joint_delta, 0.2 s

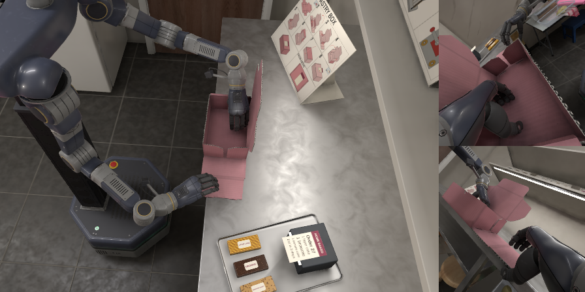R joints 29 -3 7 83 86 -69 -97, 473 -226 16, 59 41 -70, 58 38 72, 50, tips 15 14 124, 21 79 126, 4 79 125, -12 80 121, -27 82 109. L joints 22 50 -57 58 73 -72 -64, 551 63 18, 0 1 -100, -13 99 0, 50, tips 15 -14 125, 21 -78 125, 4 -81 125, -12 -80 121, -28 -82 109. Torso joints 638. Base. Camera 530 -801 1130, -2 56 -83, 100 6 2

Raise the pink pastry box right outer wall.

R500498501533518499522499t501500500i500500500m500500500r500500500l499500500 L495500492486487502501498t500499500i500503500m499502501r500500500l500501500 B500500500
